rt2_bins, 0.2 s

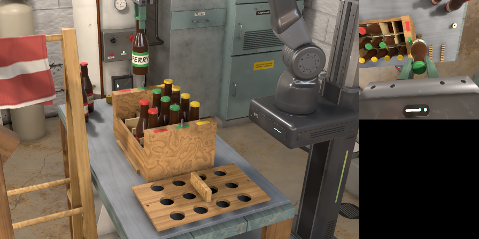R 548 -243 382, 0 0 -100, 0 -100 0, 29. Base. Camera 1050 1099 741, -39 -81 -44, -90 43 3

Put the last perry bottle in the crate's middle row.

0 131 163 137 128 128 128 255 128 128 128
